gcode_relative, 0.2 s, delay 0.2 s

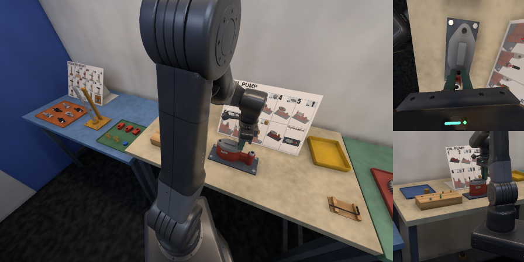R 280 -318 972, 0 0 -100, 90 -44 0, 14. Camera -90 -22 1477, 70 -18 -69, -25 -97 0

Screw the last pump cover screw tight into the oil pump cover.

G91 G1 X0.5 Y0.1 Z-0.5 A0.0 B0.0 C23.9 S13.8
